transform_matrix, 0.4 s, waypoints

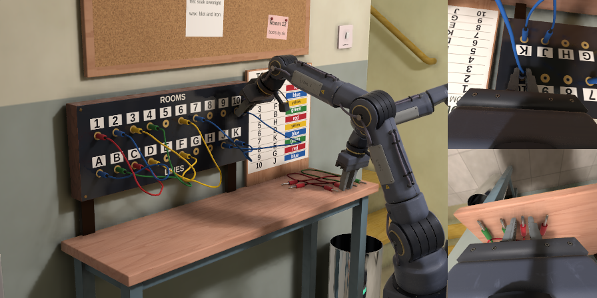R 458 -52 15, 26 -2 -97, 9 100 0, 24. L 646 246 276, 74 0 -67, 0 100 0, 13. Base. Camera -694 1627 630, 70 -68 -24, -70 -72 0
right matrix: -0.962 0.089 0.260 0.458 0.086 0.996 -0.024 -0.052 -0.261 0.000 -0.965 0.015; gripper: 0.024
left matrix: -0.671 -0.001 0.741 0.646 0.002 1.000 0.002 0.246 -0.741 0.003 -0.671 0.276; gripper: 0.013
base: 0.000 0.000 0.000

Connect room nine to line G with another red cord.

right matrix: -0.961 0.089 0.261 0.458 0.086 0.996 -0.023 -0.053 -0.262 0.000 -0.965 0.015; gripper: 0.000
left matrix: -0.667 0.000 0.745 0.647 -0.003 1.000 -0.002 0.245 -0.745 -0.004 -0.667 0.276; gripper: 0.028
